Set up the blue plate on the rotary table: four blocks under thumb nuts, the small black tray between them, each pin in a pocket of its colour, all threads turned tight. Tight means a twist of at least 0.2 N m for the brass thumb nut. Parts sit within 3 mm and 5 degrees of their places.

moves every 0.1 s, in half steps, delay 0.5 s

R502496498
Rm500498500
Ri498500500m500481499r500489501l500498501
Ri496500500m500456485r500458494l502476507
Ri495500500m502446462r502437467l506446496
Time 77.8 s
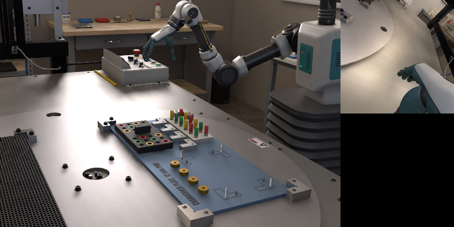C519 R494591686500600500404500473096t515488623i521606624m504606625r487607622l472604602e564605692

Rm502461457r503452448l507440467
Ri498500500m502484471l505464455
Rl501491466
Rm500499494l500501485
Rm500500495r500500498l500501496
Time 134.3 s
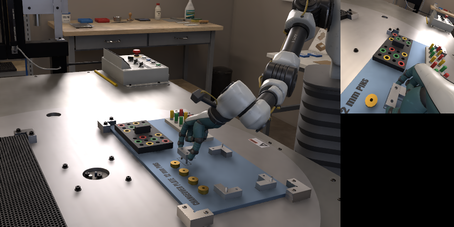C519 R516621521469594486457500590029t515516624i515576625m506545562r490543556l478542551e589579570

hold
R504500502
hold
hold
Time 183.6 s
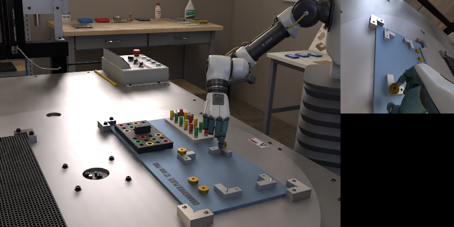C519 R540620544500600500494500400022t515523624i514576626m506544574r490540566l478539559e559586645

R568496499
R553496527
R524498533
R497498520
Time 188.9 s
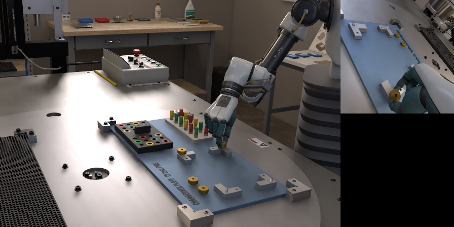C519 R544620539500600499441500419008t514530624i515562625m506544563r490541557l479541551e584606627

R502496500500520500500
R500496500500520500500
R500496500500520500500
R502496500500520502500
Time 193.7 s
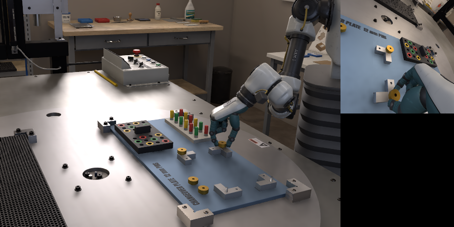C519 R543620539500600500400500506009t517529624i516563625m506545563r490543556l478542551e603608601

Rt501497500i500504500
Rt502493500i500507500m500500502r500499501l500499501
Rt500494499i499507500m500499506r500499502
Rt499496500i499503500m500498507r500498506l501498505
Rt498500500i499501500m500499507r500499504l500499503
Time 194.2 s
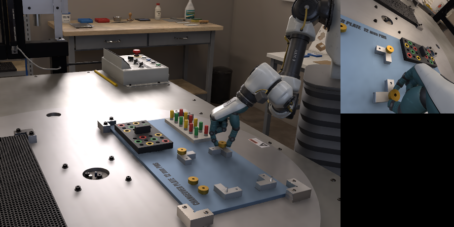C519 R543620539500600500400500506012t515527624i516564625m506545563r490543556l478542551e603608601

Rm500500505r500499506l501499505
Rr500499505l501499504
R502490500m500500502l501499504
R502470500r500500502l500500502
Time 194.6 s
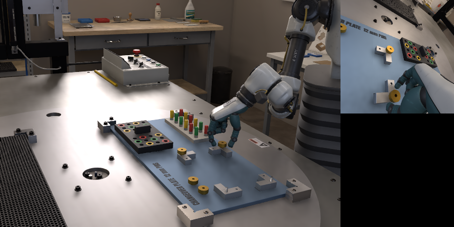C519 R543620539500600500400500507021t516521624i516571625m506543568r490542558l478541553e603608601

R502450500l500500501
R502440502
R504448502
R502468502
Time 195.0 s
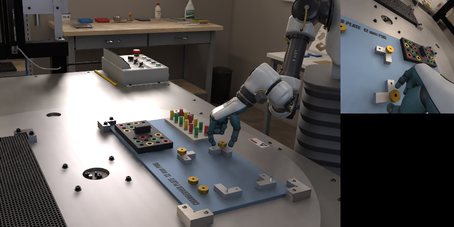C519 R543620539500600500400500507020t515522624i515571625m506543573r490540565l479539559e603608600

hold
R502496502
hold
hold
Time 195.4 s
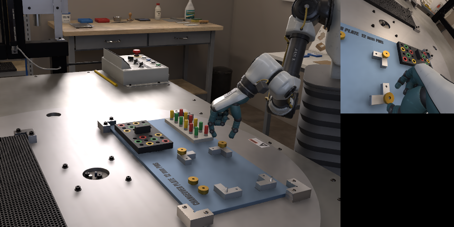C519 R543612539500600500400500507020t515522624i515571625m506543574r490540566l479539559e602606598

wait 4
B501501499
B506507496
B513517491
B521527485
R508496490 B529536480
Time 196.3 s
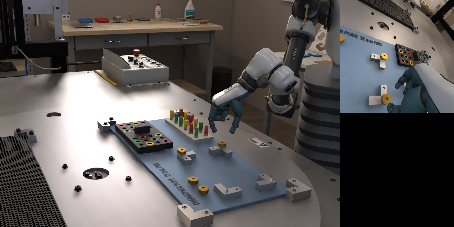C519 R543610539500600500400500507020t515522624i515571625m506543574r490540566l479539559e601605596

B535544476
B539549473
B541551471
B543552470
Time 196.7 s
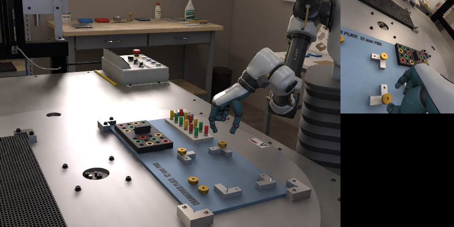C519 R545610537500600499400500509020t515522624i515571625m506543574r490540566l479539559e605605591

B542551471
B539547473
B534542476
B529536480
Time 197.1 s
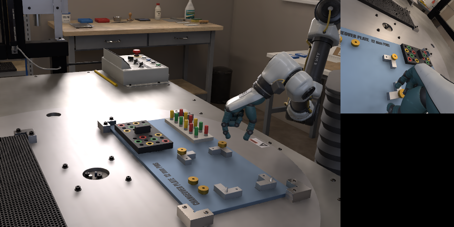C519 R553609524500600500401500516020t515522624i515571625m506543574r490540566l479539559e616605575

B521527485
B513517491
hold
hold
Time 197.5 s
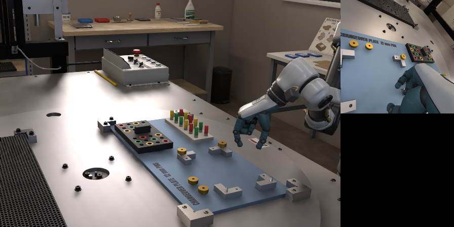C519 R559610511500600500403500524020t515522624i515571625m506543574r490540566l479539559e625605557

hold
hold
hold
hold
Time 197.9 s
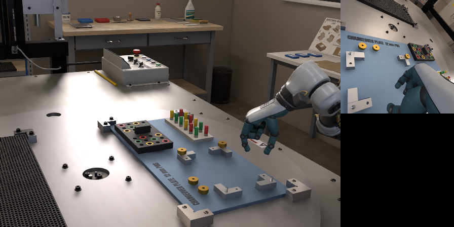C519 R562609505500600500404500527020t515522624i515571625m506543574r490540566l479539559e629605550

hold
hold
hold
R480500493500486500500
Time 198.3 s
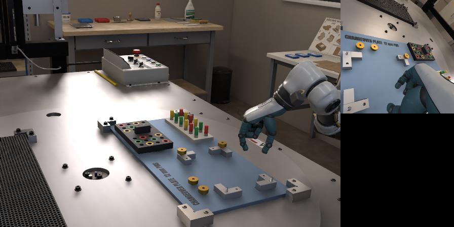C519 R561610507500600500404500527020t515522624i515571625m506543574r490540566l479539559e629605550

R457502480500470500500
R433506471500452500500
R421506468500440500500
R416508466500432502500
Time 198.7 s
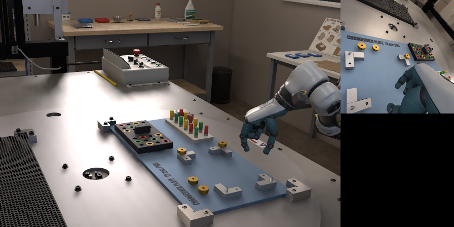C519 R561610506500600500404500527020t515522624i515571625m506543574r490540566l479539559e629605550

R416506466498430502500
R416506464498430502500
R416506466498430500500
R416508464498432500500
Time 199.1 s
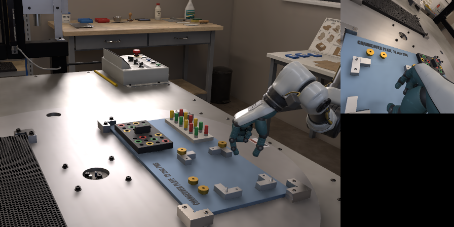C519 R550611501501600501400501500020t515522624i515571625m506543574r490540566l479539559e620602554

R420512466498434502500
R441520475496450502500
R465528486496470502500
R486522493498486502500
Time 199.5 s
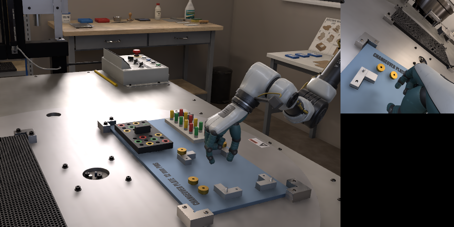C519 R533614495501600501411501455020t515522624i515571625m506543574r490540566l479539559e607595558

hold
hold
hold
hold
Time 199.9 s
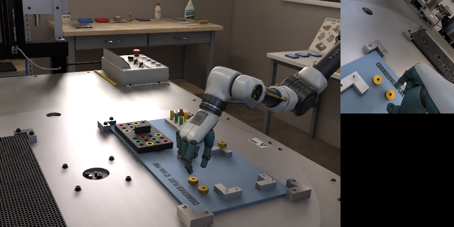C519 R520618489501600500431501428020t515522624i515571625m506543574r490540566l479539559e598586555

R502508500
R504518500
R504522500
R504518500
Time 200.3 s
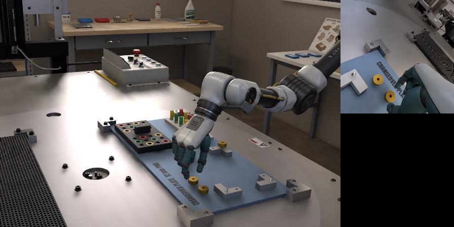C519 R519619489500600500433500426020t515522624i515571625m506543574r490540566l479539559e598586554

R504510500
hold
hold
Rt500505500i500496500
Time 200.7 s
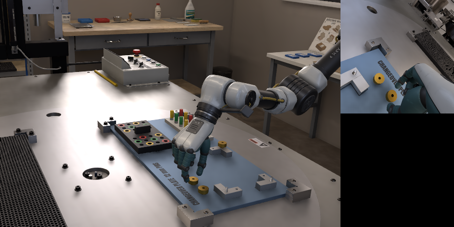C519 R520623489500600500433500426020t515522624i515571625m506543574r490540566l479539559e599586554

hold
hold
Rt500504500i500496500
Rt500504500
Rt500504500i500496500
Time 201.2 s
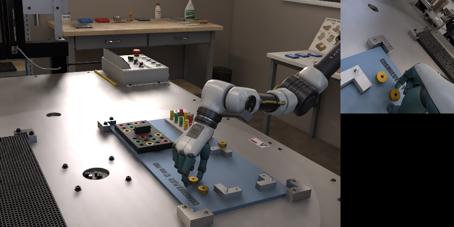C519 R520624489500600500433500426020t515522624i515571625m506543574r490540566l479539559e599587554

Rt500499500i500496500
Rt500503499i500497499
Rt501509498i501492498m500501498r500500498l500500498
Rt501515496i502488496m500500497r500500497l501500497
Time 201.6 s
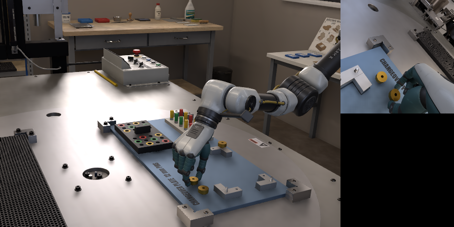C519 R520624489500600500433500426012t515528624i515566625m507543574r490540566l479539559e599587554

R502494502m500500497r500500497
R502482502t501514496i502487496m500500497r500500497l501501497
R506466500m500500497r500500497
R522450499500496500500m500500497r500500497l500500498
R546448500500490500500m500500497r500501497l500500498
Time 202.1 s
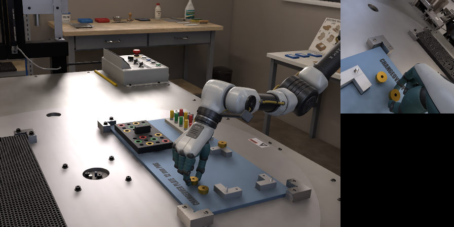C519 R520624489500600500433500426009t515529624i515564625m507544573r490540565l478539558e599587554

R576464502500484500500
R598482501500480500500m500500497r500501497l500501498
R610496499500478500500
R614498500500478498500
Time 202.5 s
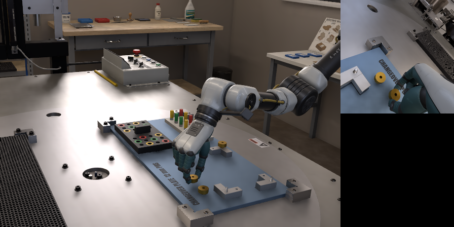C519 R520622489500600500433500426009t515530624i516564625m507544569r490540561l479540555e599586554

R614498500500478498500m500501498r500501499l500501499
R612496499500478498500
R608498499500478498500
R596500499500482498500
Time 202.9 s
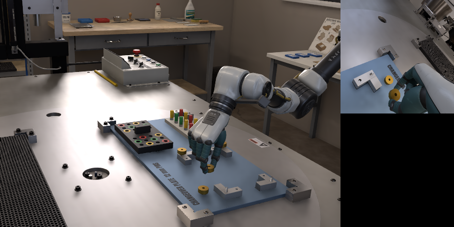C519 R534615489499600500441499419009t515530624i516564625m507544565r490541558l479540552e604594562

R576504498500486498500
R552506499
R526504499
R512502501
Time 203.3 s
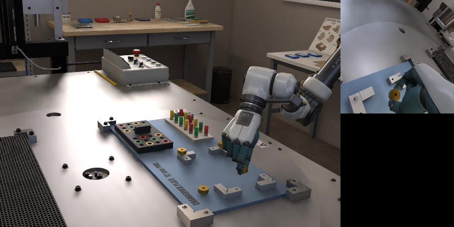C519 R555615489499600500453499412009t515530624i516564625m507545563r490542556l478542551e612602567

hold
hold
R502496500
hold
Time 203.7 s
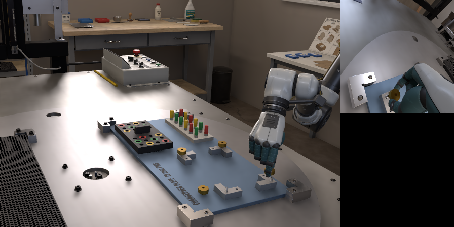C519 R568616489500600499460499408009t515530624i516564625m507545563r490542556l478542551e619606568

hold
R502500500
R502502500
R502506500
R502506500
R502506500
R502506500
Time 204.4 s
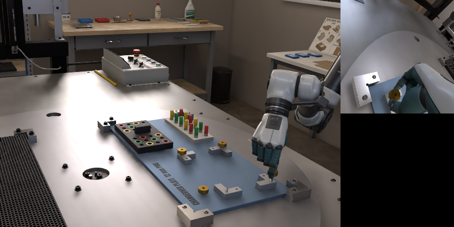C519 R569617489501600500460500408009t515530624i516564625m507545563r490542556l478542551e619606568

hold
hold
R502498500
hold
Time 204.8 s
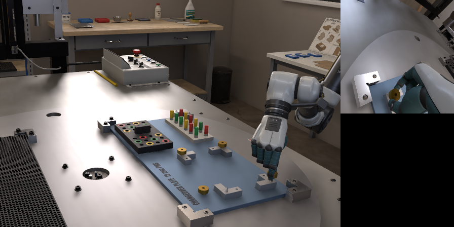C519 R569619489501600500460500408009t515530624i516564625m507545563r490542556l478542551e619606568

hold
Rt501507498i501493498
Rt500499500i500499500
Rt500498500i500502500
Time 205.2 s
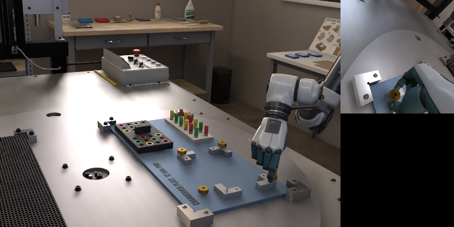C519 R569620489500600500460500408010t515529624i516564625m507545563r490542556l478542551e620606568

Rt500496500i500504500
Rt500494500i500506500m500499503r500499502l500499501
Rm500499506r500499504l500499504
Rm500500506l500499503
R504496500m499500506r500499506l501499505
R506496504m499500505
R509496512m500500504r500500504l501499504
R505496522500500502500r500500502l500500502
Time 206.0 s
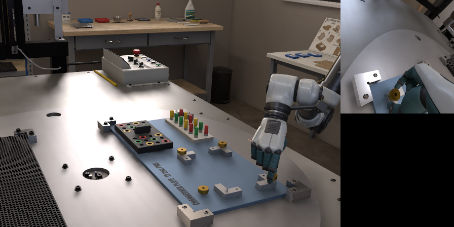C519 R569620489501600500460500408018t515524624i515570625m507544565r490541558l478541552e620606568

R495496530
R490498534m500500501l500500501
R498498542502500500500
R516498539i500492499
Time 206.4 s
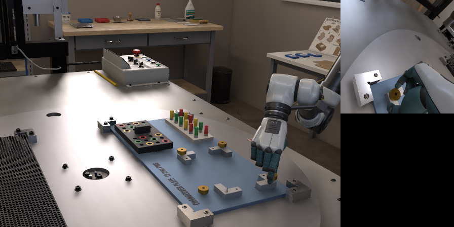C519 R569620489500600500460500408020t515522624i516571625m506543573r490540564l479539558e620606569

R537496528i500491499
R546496504i501491499
R545496478i502493500
R528498459i501498500
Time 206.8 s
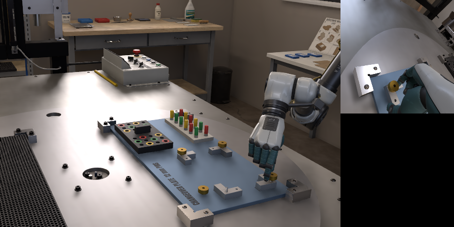C519 R568620494500600499460499408023t515522624i515577626m506544574r490540566l479539559e617606575

R502498456i500502500
R480500467i499504500
R465498482i499506501
R462498500i498508501
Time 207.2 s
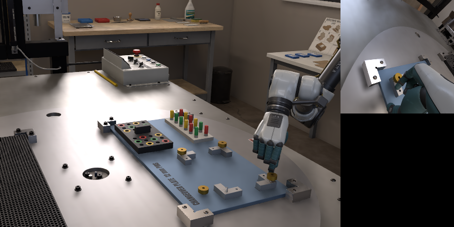C519 R574619498500600500460500408018t515522624i515567625m506544574r490540566l479539560e621608579

R461496520i498509501
R474498535i498501500
R496498542
R520496537i499496500
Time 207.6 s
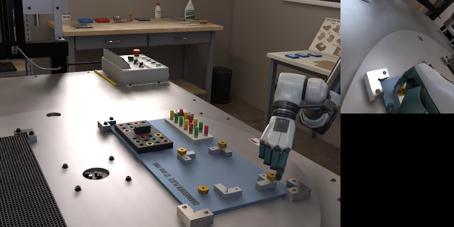C519 R573620491501600500461500408017t515522624i517566624m506544574r490540566l479539560e622608571

R539496526i500496500
R546496504i501495500
R543496478i501494500
R526498459
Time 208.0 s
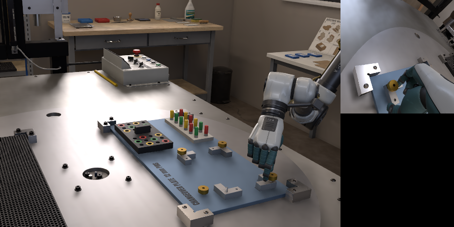C519 R567620496500600500460500408022t515522624i514576626m506544574r490540566l479539560e616605578

R502498452
R480500465i500503500
R465500480i500506500
R460498500i499509501
